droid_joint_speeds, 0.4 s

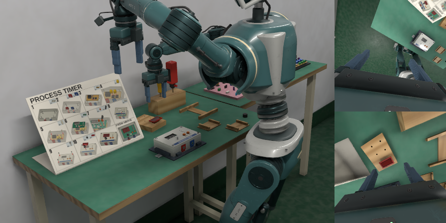R joints 77 29 -86 81 79 -86 77, 523 -135 131, 0 0 -100, -42 -91 0, 74. L joints 1 121 24 113 129 -98 33, 321 345 438, 0 0 -100, 0 -100 0, 110. Torso joints 450. Base. Camera -424 1418 818, 46 -80 -38, -87 -48 -4

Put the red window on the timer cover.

[-0.13, -0.17, -0.14, -0.17, -0.09, 0.19, -0.54, 0.33, 0.00, 0.00, 0.00, 0.00, 0.00, 0.00, 0.00, 0.00, 0.002, 0.000, 0.000, 0.000]
